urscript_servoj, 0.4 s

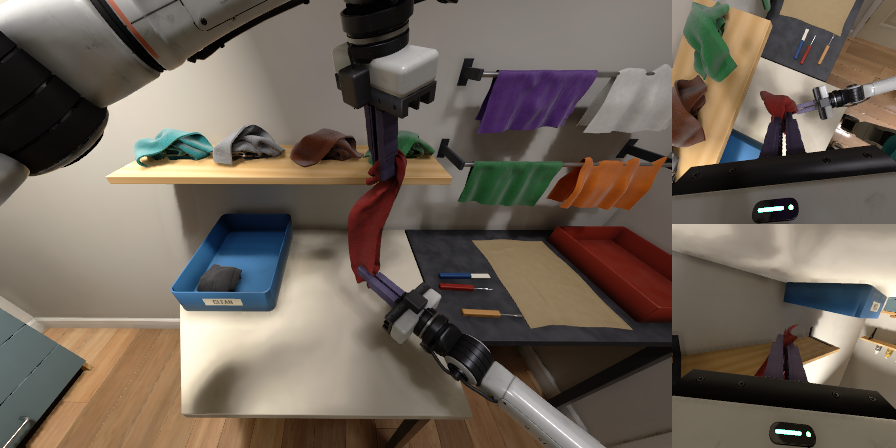R joints 4 36 -35 109 -159 0 -170, 524 -71 144, 78 63 0, -63 78 -1, 4. L joints 115 1 -77 66 -81 95 9, 504 -79 420, 25 -20 -95, -85 -52 -11, 6. Torso joints 393. Base. Head 0 38. Camera 156 0 575, 79 0 -61, 0 -100 0
servoj([0.0731, 0.6329, -0.6133, 1.9011, -2.7754, -0.0038, -2.9693]) # right
rq_move(247) # right
servoj([2.0000, 0.0227, -1.3484, 1.1485, -1.4210, 1.6577, 0.1564]) # left
rq_move(242) # left
set_torso([0.393])
set_base([0.000, 0.000, 0.0000])
set_head([-0.0020, 0.6590])

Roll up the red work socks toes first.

servoj([0.0728, 0.6330, -0.6129, 1.9013, -2.7753, -0.0026, -2.9691]) # right
servoj([1.9514, 0.0996, -1.3116, 1.3292, -1.4193, 1.5432, 0.3772]) # left
rq_move(246) # left
